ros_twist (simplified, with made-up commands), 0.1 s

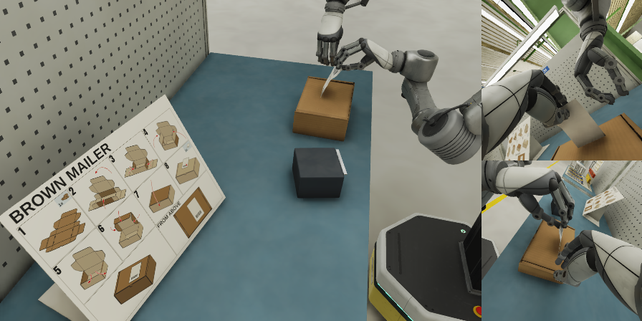R 595 -124 999, -10 -4 -99, 20 98 -6, 11, tips 16 37 134, 25 65 135, 7 64 136, -11 65 131. L 565 -21 1034, 83 8 -55, -55 -3 -83, 1, tips 17 -38 133, 24 -54 134, 6 -57 135, -12 -53 132. Base. Camera 556 1108 1540, 22 -74 -63, -96 -28 0

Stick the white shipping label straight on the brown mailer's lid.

right_twist: {linear: {x: 0.000, y: 0.000, z: 0.000}, angular: {x: 0.00, y: 0.00, z: 0.00}}
right_gripper: {position: 0.011}
right_thumb: {thumb_x: 0.000, thumb_y: 0.000, thumb_z: 0.000}
right_index: {index_x: 0.000, index_y: 0.000, index_z: 0.000}
right_middle: {middle_x: 0.000, middle_y: 0.000, middle_z: 0.000}
right_ring: {ring_x: 0.000, ring_y: 0.000, ring_z: 0.000}
left_twist: {linear: {x: 0.000, y: 0.000, z: 0.000}, angular: {x: 0.00, y: 0.00, z: 0.00}}
left_gripper: {position: 0.000}
left_thumb: {thumb_x: 0.007, thumb_y: -0.009, thumb_z: 0.006}
left_index: {index_x: 0.000, index_y: 0.000, index_z: 0.000}
left_middle: {middle_x: 0.000, middle_y: 0.000, middle_z: 0.000}
left_ring: {ring_x: 0.000, ring_y: 0.000, ring_z: 0.000}
cmd_vel: {linear: {x: 0.000, y: 0.000}, angular: {z: 0.00}}
